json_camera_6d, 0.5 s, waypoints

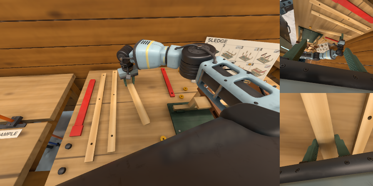R -69 -65 634, 0 61 79, -93 29 -22, 42. L -440 18 168, 67 25 70, -34 -74 58, 96. Base. Head -20 52. Camera 516, 0 -62 -79
{"right": {"position": [-0.069, -0.065, 0.634], "rotation": [0.360, 0.740, -0.568, -0.933, 0.286, -0.218], "gripper": 0.042}, "left": {"position": [-0.440, 0.018, 0.168], "rotation": [-0.666, 0.622, 0.413, -0.336, -0.744, 0.578], "gripper": 0.096}, "base": [0.000, 0.000, 0.000], "head": [-0.348, 0.908]}

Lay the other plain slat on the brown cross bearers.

{"right": {"position": [-0.077, -0.046, 0.515], "rotation": [0.805, 0.465, -0.368, -0.593, 0.635, -0.495], "gripper": 0.032}, "left": {"position": [-0.440, 0.018, 0.168], "rotation": [-0.666, 0.622, 0.412, -0.336, -0.744, 0.578], "gripper": 0.096}, "base": [0.000, 0.000, 0.000], "head": [-0.348, 0.908]}
